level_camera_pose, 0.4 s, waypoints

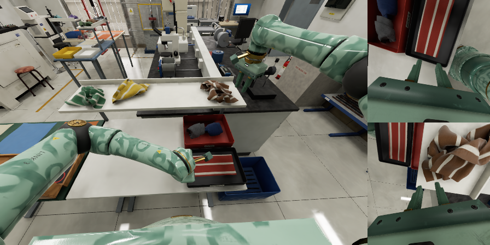R 263 309 499, -1 100 6, -47 -6 88, 31. L 31 528 217, 21 92 34, 8 33 -94, 35. Base. Head -3 48. Camera 688, 0 74 67, 100 0 0
R566577375499600506453494588031 L508632304521592534508533406035 B500500500 E500500

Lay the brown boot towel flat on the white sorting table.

R565593379498600500452500588027 E499500
